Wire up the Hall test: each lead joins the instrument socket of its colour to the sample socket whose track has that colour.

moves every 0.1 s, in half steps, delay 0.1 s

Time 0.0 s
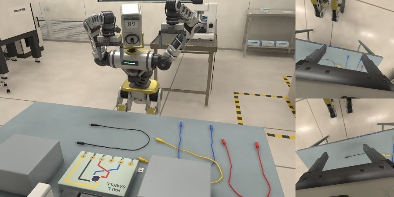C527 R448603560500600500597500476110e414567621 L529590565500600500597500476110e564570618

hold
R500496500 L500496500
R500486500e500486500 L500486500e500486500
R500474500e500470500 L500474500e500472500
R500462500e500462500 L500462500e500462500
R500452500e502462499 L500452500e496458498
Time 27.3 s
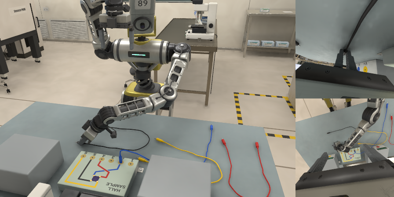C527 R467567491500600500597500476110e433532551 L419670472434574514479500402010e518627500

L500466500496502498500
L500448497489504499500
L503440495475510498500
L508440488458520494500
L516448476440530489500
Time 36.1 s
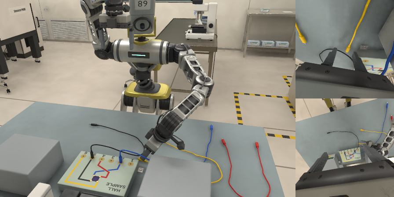C527 R467567491500600500597500476110e433532551 L494664444456587523451499413049e557611491

L494528508500502500500
L494520505
L493512504
L494506502500500500503
hold
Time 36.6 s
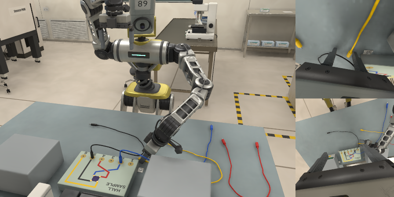C527 R467567491500600500597500476110e433532551 L492670446456587524451499413050e556614492

L497502503
L497502503501500502460
L498502501501500502460
L499502498500500500462
hold
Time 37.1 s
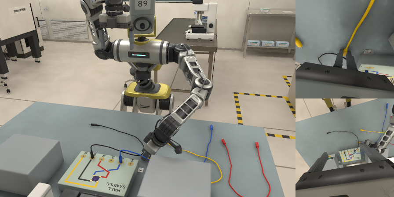C527 R467567491500600500597500476110e433532551 L492670446456587525451500413012e556615492

hold
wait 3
L502502499
L507500499
L520500496
L529496493
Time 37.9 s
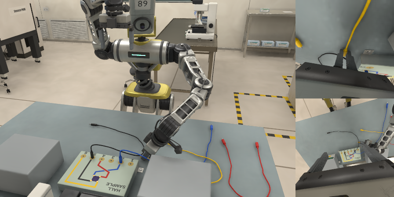C527 R467567491500600500597500476110e433532551 L492670446456587524450500413011e556614492

L534486494
L536472495498500501500
L528452499496502501500
L517434501489506502500
L497418497473514502500
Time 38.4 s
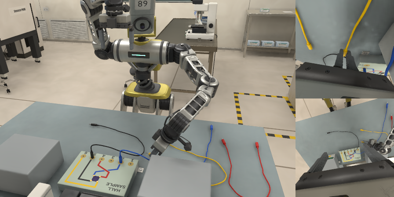C527 R467567491500600500597500476110e433532551 L501664445456587523450498413011e563612493

L478408490460520503500
L456402480449526502500
L435406472439530500500
L412422466438532496500
L396442463437530492500
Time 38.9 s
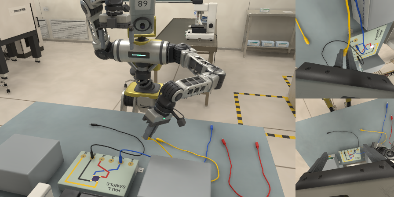C527 R467567491500600500597500476110e433532551 L493639441457590495434465433011e568601493

L383466464437530486500
L375484469437530483500
L372494481438528477500e400476489
L374496496438526472500
L381500516440524468500
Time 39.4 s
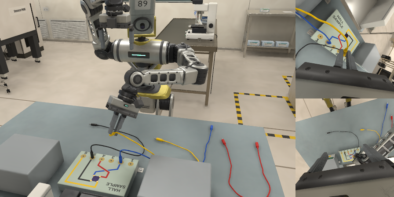C527 R467567491500600500597500476110e433532551 L460630433462581456414451483011e545594489

L393512535441522466500
L415530542444518464500
L438550541450514461500
L463566524461510468500
L481574509472508477500
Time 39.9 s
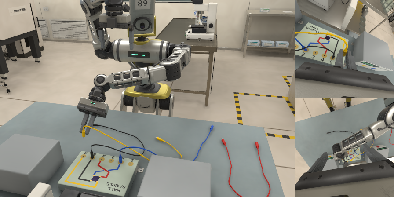C527 R467567491500600500597500476110e433532551 L434636441475559423403485520011e519592493

L493570495483504486500
L495556491493502492500
L499536493
L500518497500500500500
L502508499
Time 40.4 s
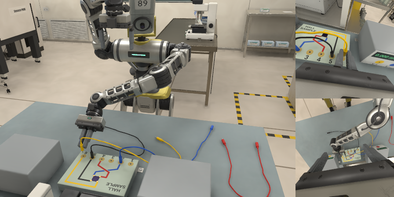C527 R467567491500600500597500476110e433532551 L431652441479550416403500525011e511602496

hold
hold
hold
L499500498
hold
hold
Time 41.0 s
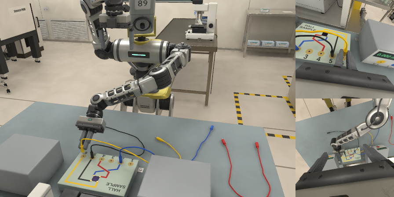C527 R467567491500600500597500476110e433532551 L431653441479550416403500525011e511602496

hold
L500506500
L499510498
L499512498
L498514501
L498514501
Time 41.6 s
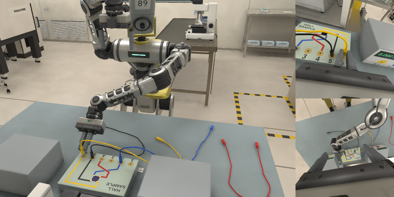C527 R467567491500600500597500476110e433532551 L431655440479550416403500525011e510604497

L500512500
L500514500
hold
hold
hold
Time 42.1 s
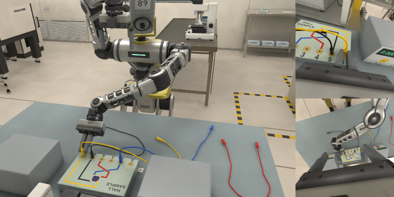C527 R467567491500600500597500476110e433532551 L431657441479550416403500525011e510605497

L500510500503500500500
L500516500504500499500
L500520500
L501524502504500499500
L501528502
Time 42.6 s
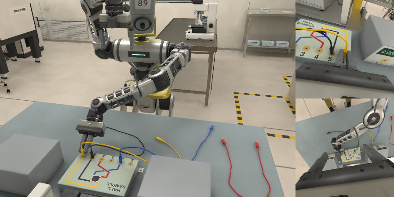C527 R467567491500600500597500476110e433532551 L431658441479550416403500525011e509606497

L501532502507500499500
L501528502e497506503
Le497502503
L500518500506500498500
L500508500503500497500
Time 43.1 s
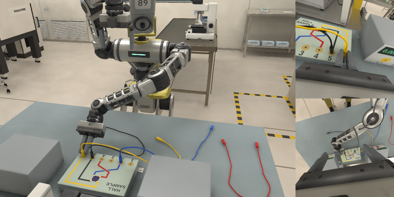C527 R467567491500600500597500476110e433532551 L431659441479549416403500524011e509606497

L500502500502500499500
L500498497500500500510
hold
hold
hold
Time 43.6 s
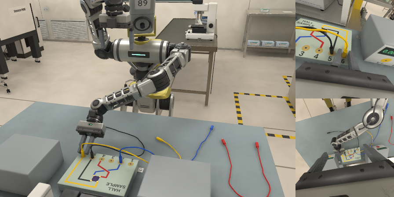C527 R467567491500600500597500476110e433532551 L431659440479549416403500524021e509606497

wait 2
L501496504
L502492511
L505480524
L510464536501500502500
L514442546504498505500
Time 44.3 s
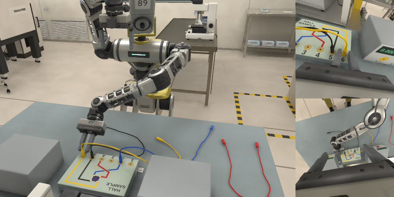C527 R467567491500600500597500476110e433532551 L431656443479549416403500524021e510604496

L518422545506496510500
L526410530513490521500
L539410508520482533500e561454481
L565428486528474542500
L588452471535470549500
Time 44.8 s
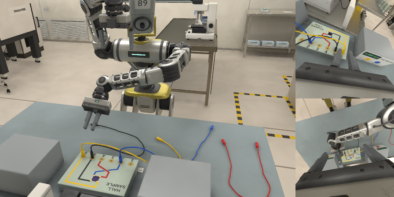C527 R467567491500600500597500476110e433532551 L438635452476554419403482516021e522592492

L610476468536466551500
L622494470536464551500e633524498
R498506501501506502500 L629502477536462548500e634524510
R495514504503516500500e489502496 L633504488539460545500e630522524
R491532508507534502500e472508490 L632504502540460542500e625518537
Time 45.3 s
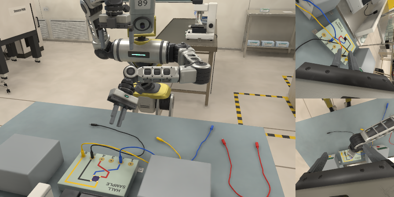C527 R467568491500600500597500474110e433532551 L469629445472568432424441473021e556595490

R485548510510554502500e465510488 L631504516540458540503e620516549
R482566516512572508500e467510489 L631506526541456538500e615512562
R479578521515586511500e465514488 L634506532542454535503e609506572
R476582521515592514500e467516486 L632504536542452533500e599500580
R475584520514594517500e473516484 L628506543542452533503e590496588
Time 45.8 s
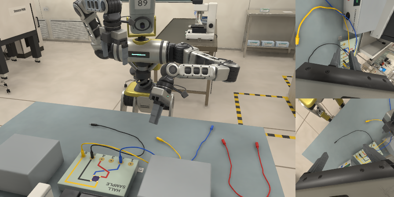C527 R463583494498599511568510427110e424534548 L505630449468579448469439427027e589599505

R476584521514594519500e474520480 L626508550542450530500
R476584521514594522480e473528476 L625508555544450526500
R475584520512592526500e472532471 L622510561544450523500
R476582521514592531474e472536468 L616510563543450521504
R476582521513590533500e470544465 L601508555539456517500
